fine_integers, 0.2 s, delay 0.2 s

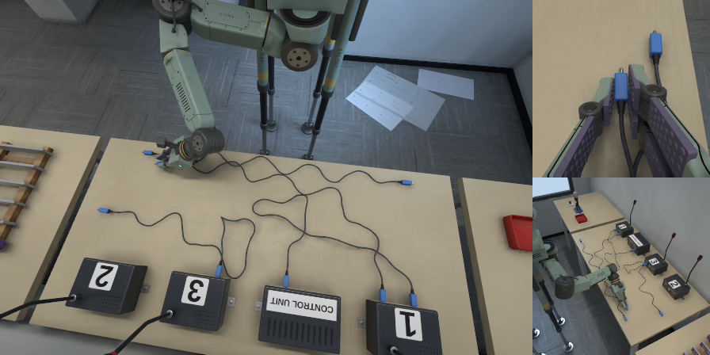R 569 -412 783, 4 -78 -63, -100 -5 0, 13. Base. Camera 867 -8 1495, -37 -7 -93, -13 99 -2
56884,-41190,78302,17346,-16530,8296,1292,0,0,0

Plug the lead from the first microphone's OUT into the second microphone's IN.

59529,-41228,83327,19929,-14780,9132,0,5,-3,-3
